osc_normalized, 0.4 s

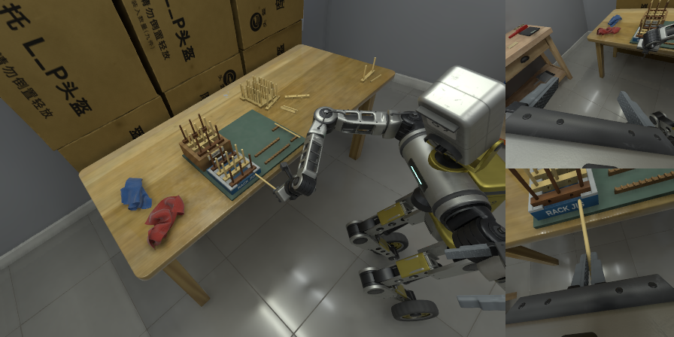R 544 -125 57, 44 -50 -74, -75 -66 0, 6. L 204 336 347, 85 -16 -50, -37 -86 -36, 110. Base. Camera 535 516 912, 10 -67 -74, -99 1 -13

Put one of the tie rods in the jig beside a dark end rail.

[0.329, 0.207, -0.023, 0.000, 0.000, 0.000, 0.99, 0.000, 0.000, 0.000, 0.000, 0.000, 0.000, -1.00, 0.000, 0.000, 0.000]
